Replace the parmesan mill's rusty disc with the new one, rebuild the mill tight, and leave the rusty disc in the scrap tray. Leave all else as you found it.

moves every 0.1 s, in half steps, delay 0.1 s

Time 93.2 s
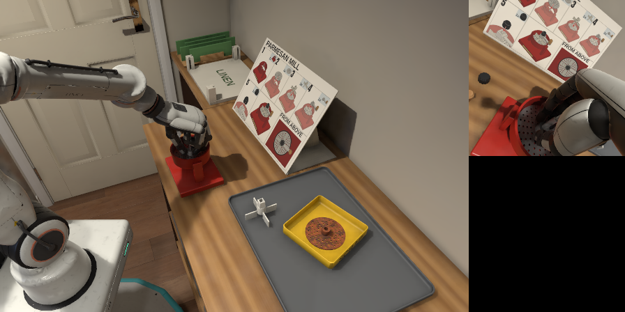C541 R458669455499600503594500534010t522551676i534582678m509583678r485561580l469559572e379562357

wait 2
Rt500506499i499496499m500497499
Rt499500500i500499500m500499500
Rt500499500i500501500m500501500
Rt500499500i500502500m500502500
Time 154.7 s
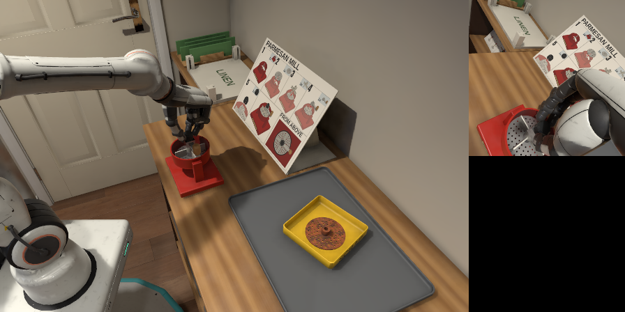C541 R458653455499600500564500577021t521544676i534585678m509587678r485561580l469559572e373563353

R499502494498542498500
R501502494498542498500
R501502494498544500500
R501502494496548500500
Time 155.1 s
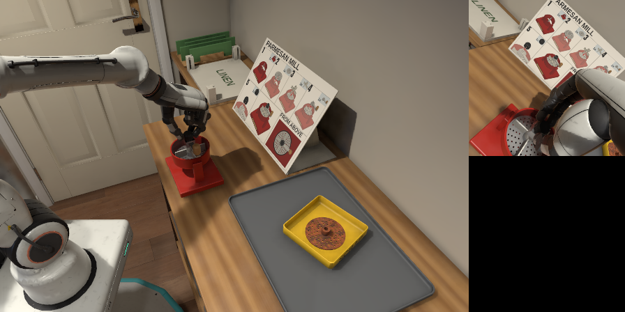C541 R458653455500600501585500553021t522544676i534586679m509587678r485561580l469559572e375563352

R501502494496558500500
R501500494496568498500
R501500494496578500500
R500500496496584500500
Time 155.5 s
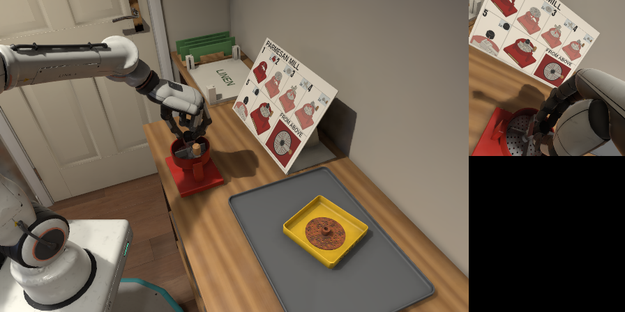C541 R458653455500600501600500509021t523544676i534586679m509587678r485561580l469559572e381562359

R500500496496586500500t498509497i498492497m500495498
R500500496496590500500
R498500496496590502500
R498500496498588502500
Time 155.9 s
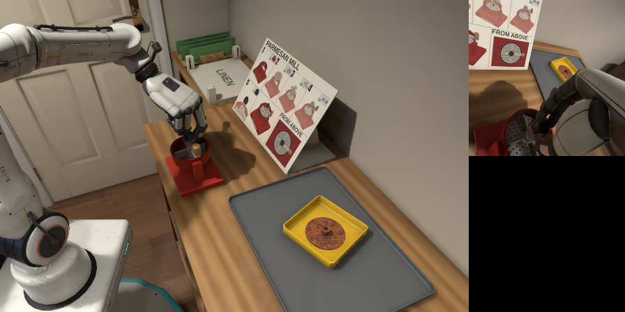C541 R459653455501600501584500446021t522543676i534585678m509586677r485561580l469559572e390563378

R498500496498586502500
R498500498498588504500t499512497i499495498
R498500498498588504500
R498498498498586502500
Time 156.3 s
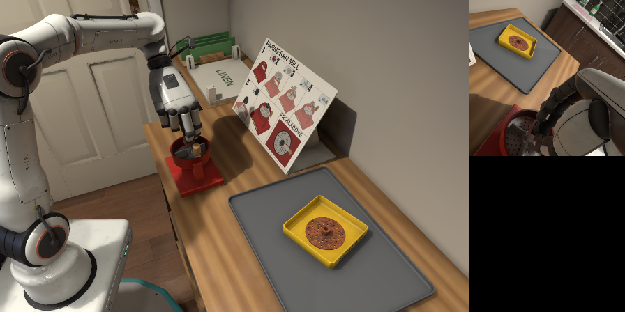C541 R459654455501600501533500406021t521543676i534585678m509586677r485561580l469559572e399569395

R496498498498566502500
R496500498500530502500
R496498498
hold
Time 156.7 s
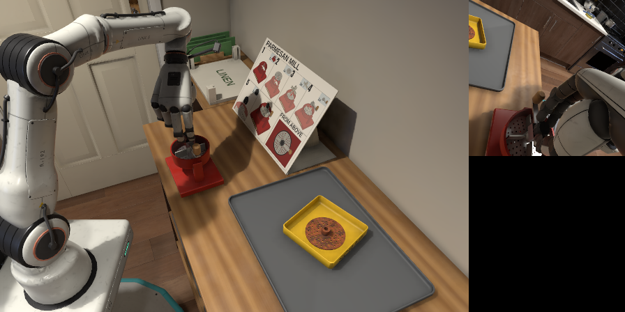C541 R459654455501600500495500400021t520543676i534585678m509586677r485561580l469559572e404572400

Rt501510498
R496498498500496502500t500505499i499497499m500498499
R496496498500492502500t500499500i500501500m500501500
R496496498500472500500
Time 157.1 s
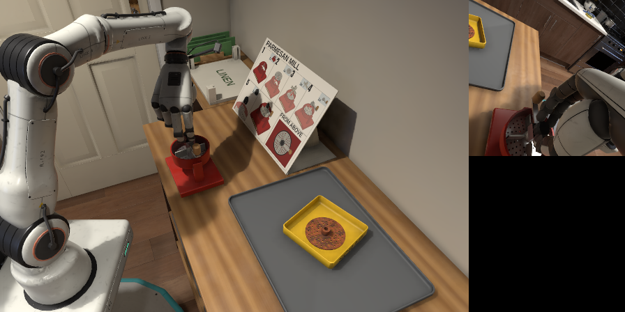C541 R459654455500600500497500400023t521542676i534586678m509587678r485561580l469559572e404572400

R496494498500442500500t500499500i500501500m500502500
R498494496500420500500t499498500i500502500m500502500
R498496496502412500500t500497500i500502500m500503500
R498498498502410498500i500502500
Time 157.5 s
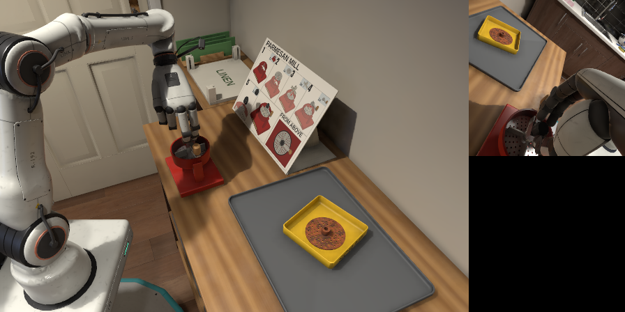C541 R459653455499600500547500412028t520540676i534588678m509589678r485561580l469559572e396567390

R498498498502410498500i500502500m500502500r500500501l500500501
R498496498502408498500t500501500i500504500m500502500r501500504l499499502
R498496498502408498500t501502500m500502500r501499506l500497507
R498498498502410498500r501498505l500498505
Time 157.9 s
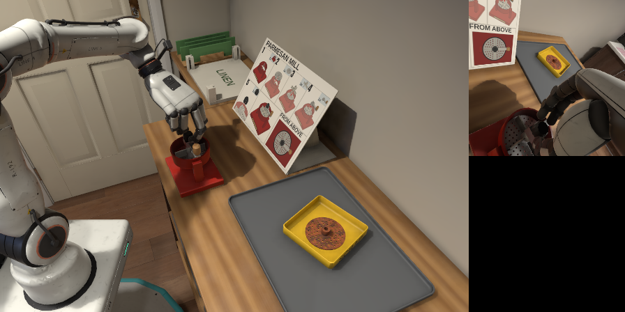C541 R459653455499600500591500459031t521539676i534592678m509592678r486560584l468558575e387562372

R498498498502408498500r500496506l501498507
R498498498502414498500r499498506l502499505
R498498498504420500500r499499507l502498504
R498498498504426500500r500500503l501500502
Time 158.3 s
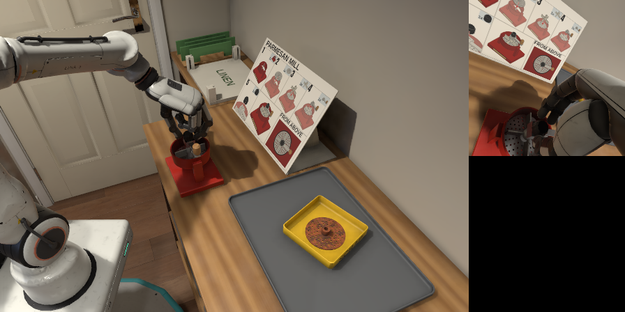C541 R459654455499600498598501522031t521540676i534593678m509593678r486557591l470555583e379562356

R498496498504438498500r500500502l500500502
R498496498504450498500r500500501
R498496498504454498500
R500496498504454498500
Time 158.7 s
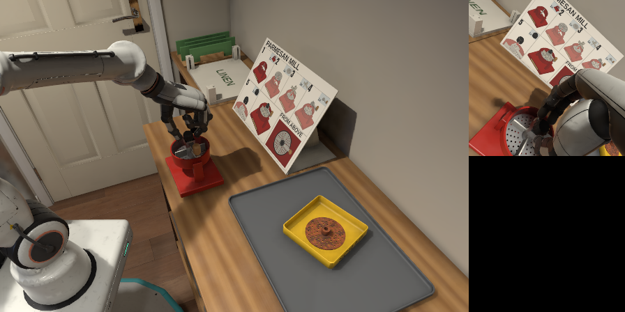C541 R458653455499600499581501559031t521540676i534593678m509593678r486557594l469555585e374563352

R500498498504456500500
R500498498504456500500
R500498498504458500500
R500498498502456500500
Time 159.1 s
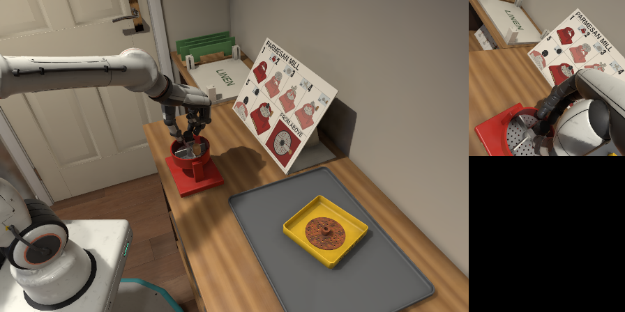C541 R458653455499600499558501582031t521540676i534593678m509593678r486557594l469555585e373563354

R500498498502454500500
R502498498504452500500
R502498498504452500500
R500498498502448500500
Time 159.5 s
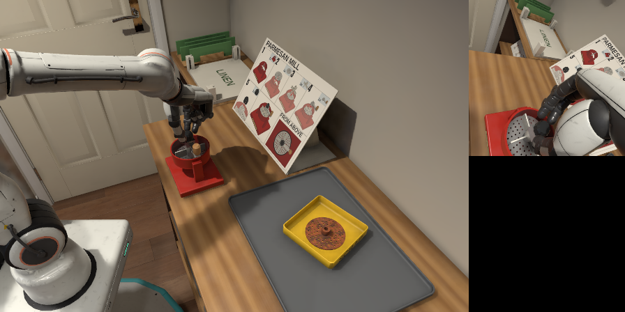C541 R458653455500600500522500598031t521540676i534593678m509593678r486557594l469555585e377562359

R500498498502440500500
R502498498502436500500
R502500498502428502500
R500502498500418502500
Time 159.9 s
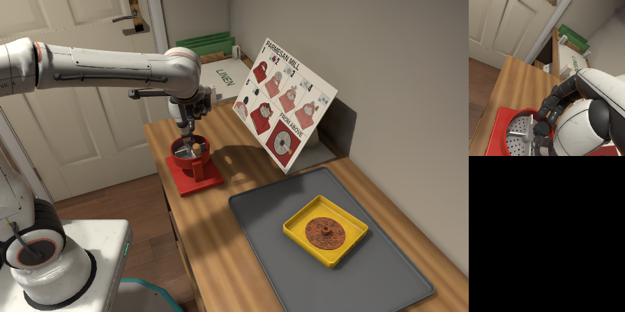C541 R458653455500600500479500598031t521540676i534593678m509593678r486557594l469555585e388562367

R500504498500412502500
R502504498500412502500
R502504498500438502500
R500502500498474502500
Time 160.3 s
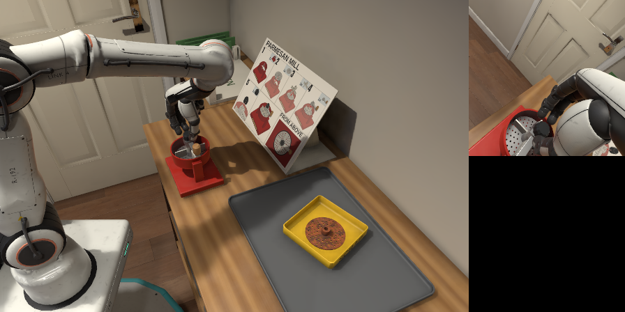C541 R459654455501600501429500570031t521540676i534593678m509593678r486557594l469555585e403565378

R498500498498494502500
hold
Ri500499500
Rt500504500i500495500m500496500
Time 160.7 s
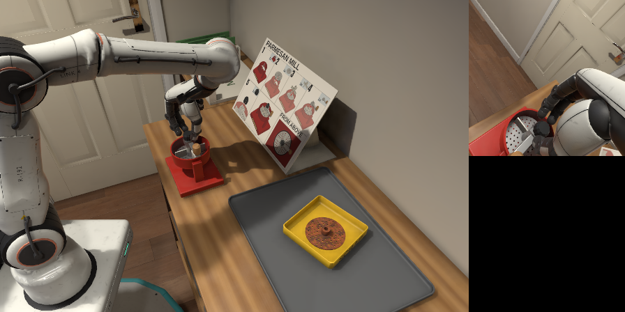C541 R459654455500600500427500568031t521540676i534593678m509593678r486557594l469555585e404565379

hold
Rt500504500i500495500m500496500
Rt500498500i500495500m500496500
Ri500495500m500496500
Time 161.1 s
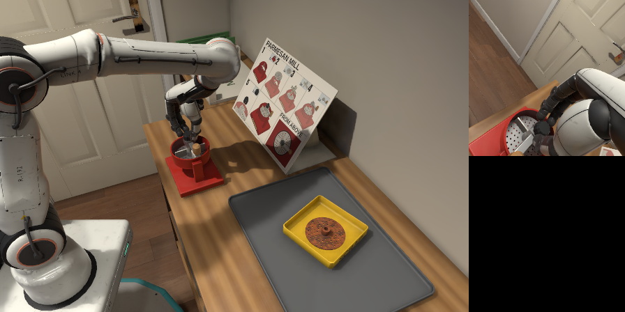C541 R459654455500600500427500568024t521542677i534587678m509588678r486557594l469555585e404565379

Rt500501500i499499500m501500500
Rt501514497i499495498m500496498r500500498l501500498
Rt502525493i498490496m499491496r500500496l501501496
Rt503530490i498486495m499487494r500500496
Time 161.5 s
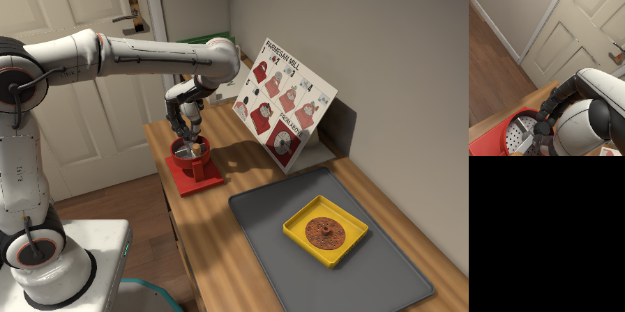C541 R459654455500600500427500568021t521544676i534585678m509587677r486557592l470556583e404565379

Ri497486495r500500496l501501496
R498498500500524500500i497485495m499487494r500500496l501501497
R498498500500558500500r500501496l501501497
R498498498500576500500r500501496l500501497
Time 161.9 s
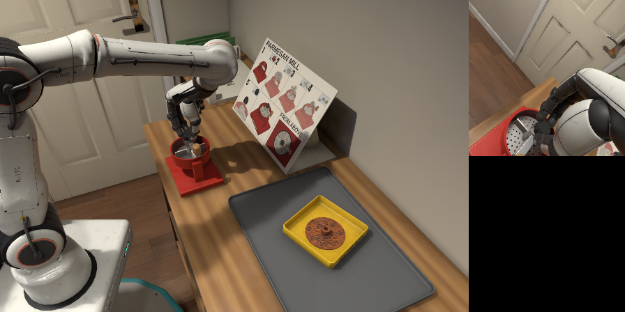C541 R459654455499600499442500581019t521544676i534584678m508586677r486557587l470557578e400564375

R498498498500582498500r500501496l500501497
R498498498502580496500
R498498498502578496500r499501496l500501497
R498498498502570496500
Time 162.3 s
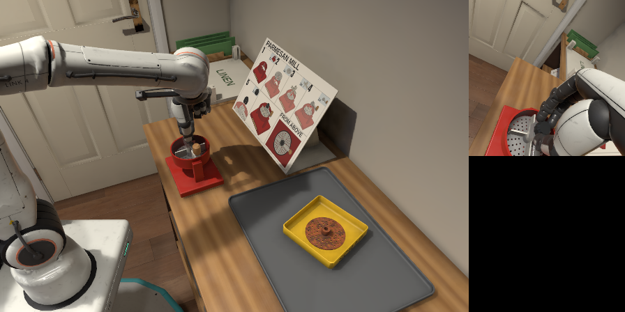C541 R458654455498600499498501600019t521545676i534584678m508586677r486558582l470558575e384562365

R500500498500560496500
R500500496500554498500r500502498l500501499
R500500496500550498500
R498500496498546496500
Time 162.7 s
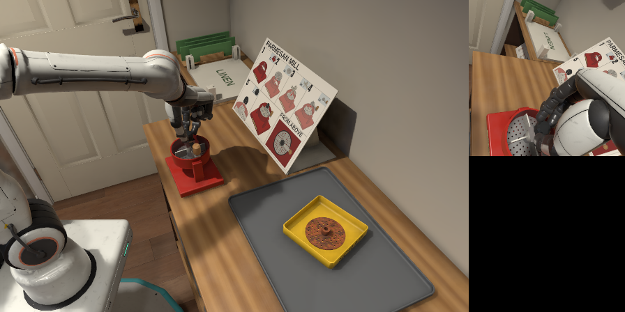C541 R458654455498600500539501592019t521545676i534584678m508586677r486560580l469560573e376563358

R498500496498542496500
R500502496498540498500
R501502494498540498500
R501502494498540498500
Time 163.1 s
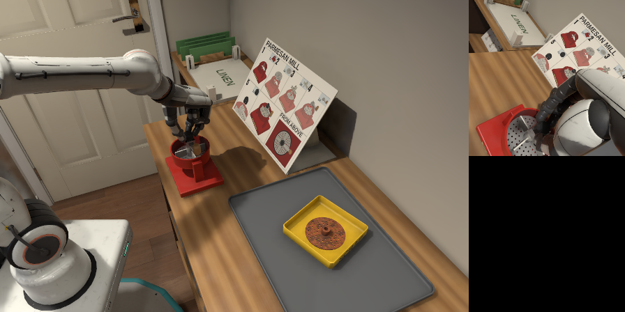C541 R458654455499600500566500575019t521545676i534584678m508586677r486560579l469560573e373563353

R501502494498540498500
R501502494498542498500
R501502494498544500500
R501502494496550500500
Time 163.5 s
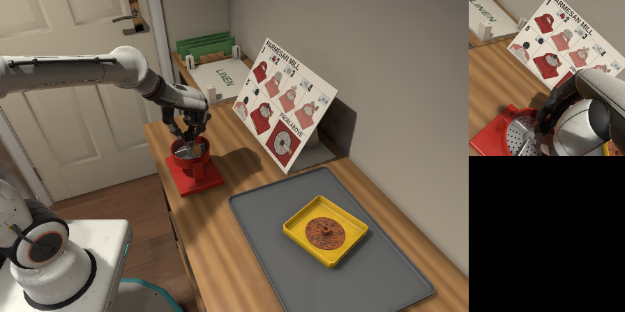C541 R458654455499600502586500551019t521545676i534585678m508586677r486560579l469560573e374563352

R501502494496556500500
R501502494496564498500
R501500494496572500500
R501500494496580500500t501528490m500488495r500501500
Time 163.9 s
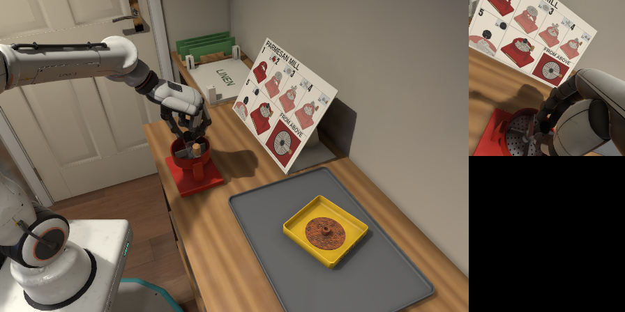C541 R458654455500600502600500506019t522545676i534585678m508586677r486560579l469560573e380562358

R501500494496582500500
R501500494496574502500
R501500494496556502500
R501500494496542502500
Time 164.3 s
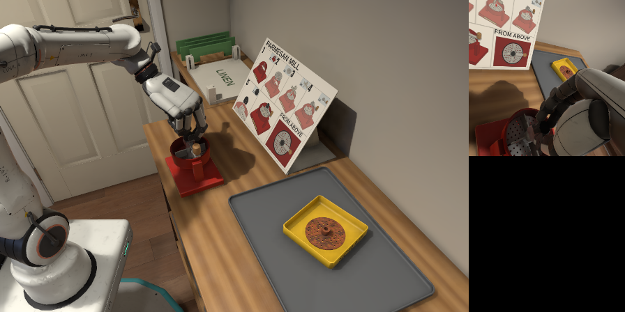C541 R459654455501600502589500455019t521545676i534584678m508586677r486561580l469560573e387562372

R499500494496536502500
R499500494498536502500
R499500494498536502500
R499500494498536502500
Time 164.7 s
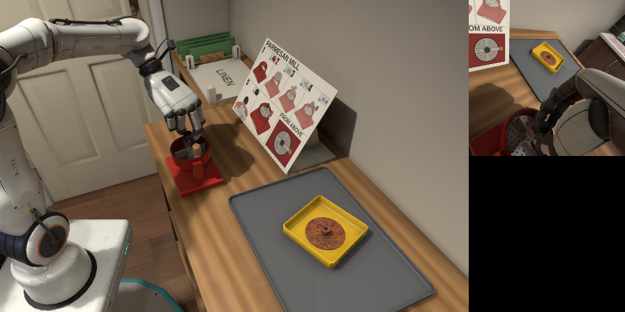C541 R459654455501600501573500432019t521545676i534584678m508586677r486561580l469560573e391564381

R499500494498536502500
R499500494498536502500
R499500494498538502500
R499500494498538502500
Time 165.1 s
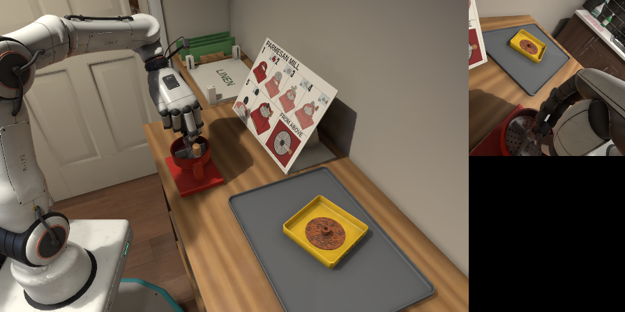C541 R459654455501600501552500414019t519544676i534583678m508586677r486561580l469560573e395566389

R496500496498536502500
R496500496498538502500
R496500496500538502500
R494500495500538502500t507529491m500487495
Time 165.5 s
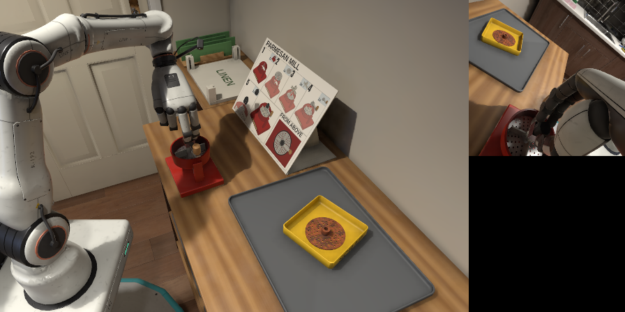C541 R459654455501600500527500404019t516545676i534582677m509587677r486561580l469560573e399569395

R494498495500538502500
R494500495500538502500t510529491i497488495
R494500495500538502500
R494500497500534502500
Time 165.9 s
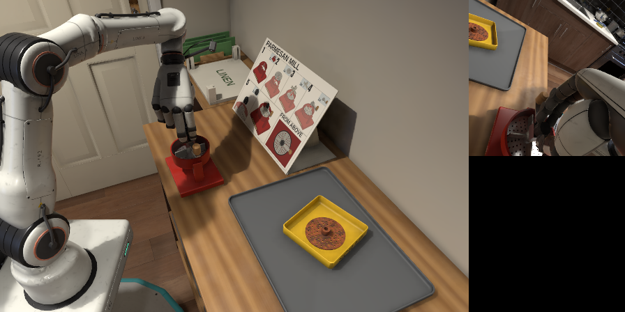C541 R459654455502600500500500400019t515544676i534582677m510587678r486561580l469560573e404571399

R494500497500524502500
R494500497500516504500t512529491m499485494
R492500497500514502500
R492500497500514502500
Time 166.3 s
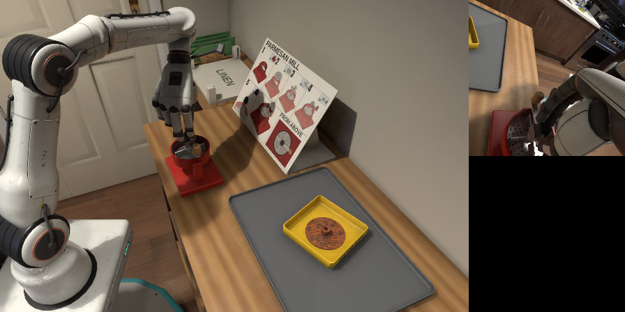C541 R460654455501600500486500401018t517545676i534582677m510588678r486561580l469560573e406573401

R492500499500514502500t511529490i497489496m498485493
R492502499500512502500
hold
R494502497
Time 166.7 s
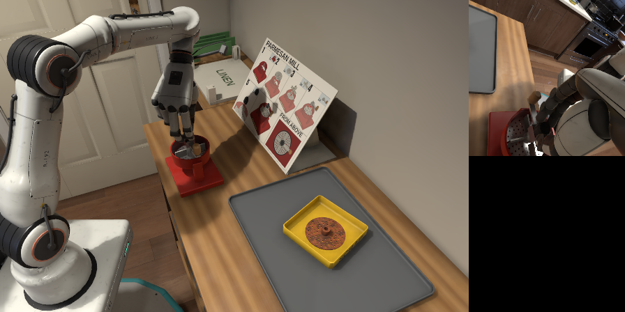C541 R459654455501600499479500402018t518545676i534583677m508586677r486561580l469560573e407573402

R494502497502502502500t512529490m500486494
R498498498500500500500
hold
hold
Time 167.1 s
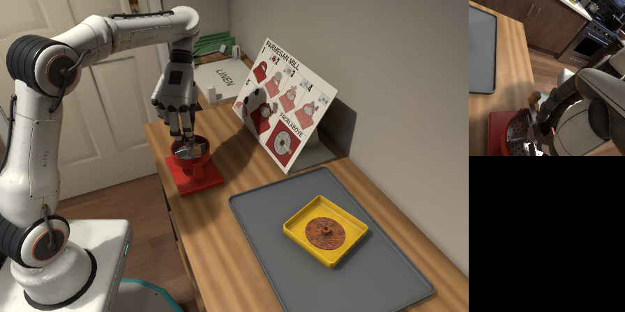C541 R459653455502600499479500402018t520546676i534583677m509587678r486561580l469560573e407573402

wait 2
Rt506517495i498492497m500491496
R498500498t501503499i500499499m500498499
R498498498t500499500i500501500m500501500
Rt500499500i500501500m500501500
R498496498t501499500i500502500m500502500
R498492498t501498500i500503500m500502500
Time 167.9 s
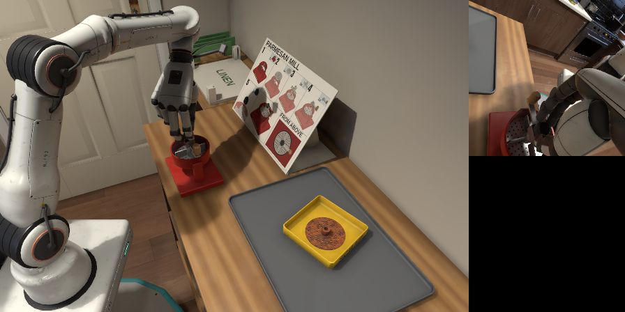C541 R459653455502600499479500402022t520543676i534584677m509589678r486561580l469560573e407573402

R498482498t501493500i500511500m500507500r500499502l501498503
R498466498t501488500i500515501m500512500r500495505l500498504
R495446493500492500500t501484501i500518501m500516500r500497508l501497508
R489430487500482500500t501484500i500517500m500516500r500499505l500499505
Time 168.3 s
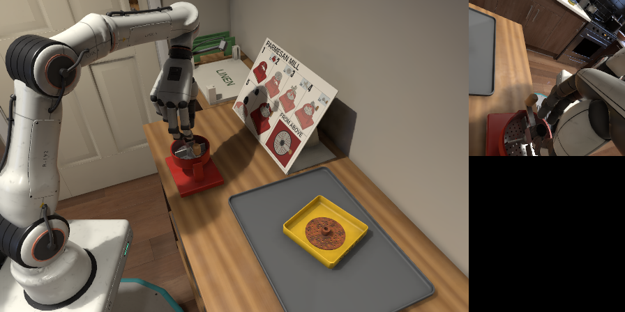C541 R459648455501600499480500402043t521534676i534598678m509599678r486557583l469558576e406572400

R479434474500466500500r500500504l500501504
R470442463500450502500t500495500r500500503l500500502
R464448458500442502500l501500502
R464448456498440500500r500500503
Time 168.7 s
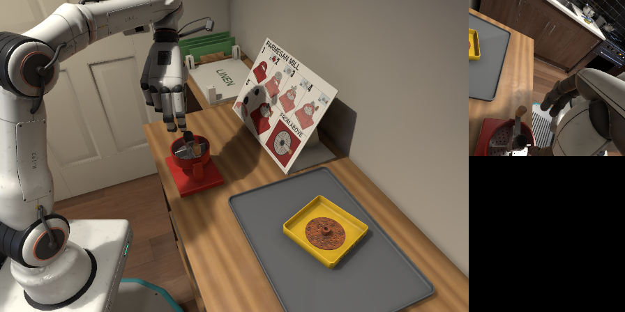C541 R453633448501600501515501401070t521521677i534612678m509612678r486557590l469557582e396566387

R464452456498442500500r500500503l501499502
R464452458498442502500r500500503
R468458462498448502500
R475464467498458500500l500499501
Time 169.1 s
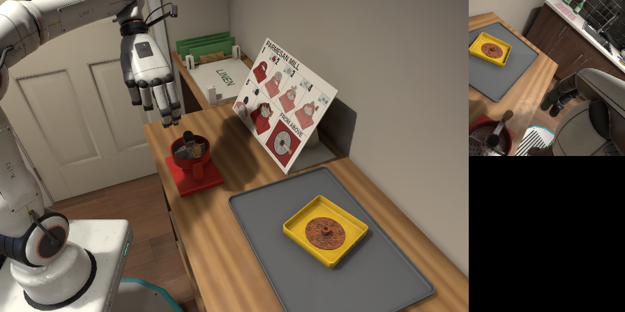C541 R447624440500600500551500414069t521521677i534612678m509612678r486557593l470556584e385562368

R482474476500468500500
R488482485500480502500
R493492491500490502500
R498498496500498500500
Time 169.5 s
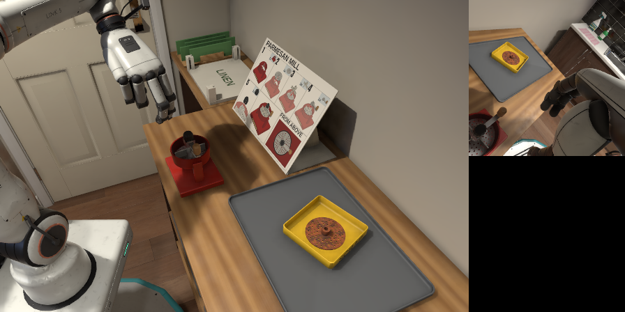C541 R443619436500600500568500427069t521521677i534612678m509612678r486557593l469555584e382562360

hold
hold
hold
hold
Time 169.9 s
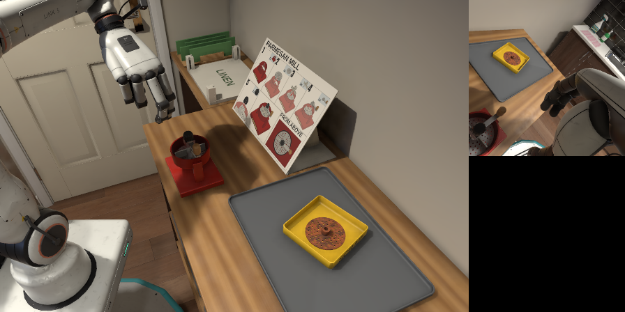C541 R443619436500600500568500427069t521521677i534612678m509612678r486557593l469555584e382562360

R502498496
hold
hold
hold
hold
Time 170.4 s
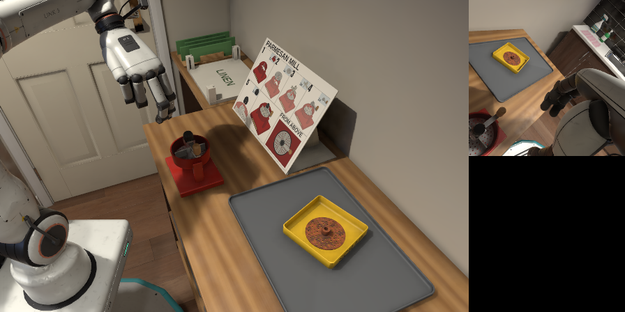C541 R443619436500600500568500427069t521521677i534612678m509612678r486557593l469555584e382562360

hold
hold
hold
hold
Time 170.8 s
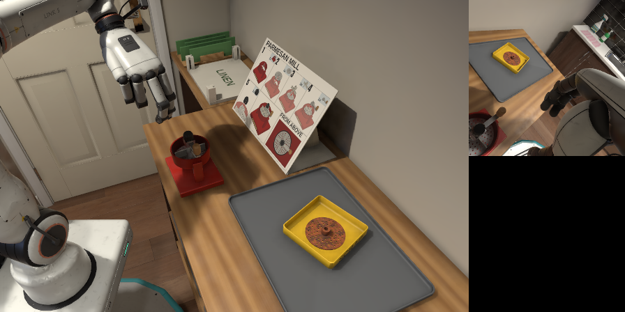C541 R443619436500600500568500427069t521521677i534612678m509612678r486557593l469555584e382562360

hold
hold
hold
hold
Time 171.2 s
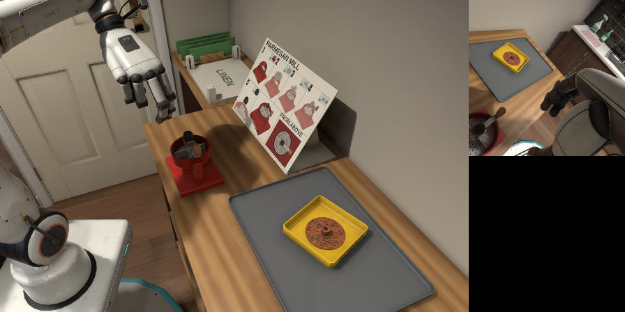C541 R443619436500600500568500427069t521521677i534612678m509612678r486557593l469555584e382562360

done
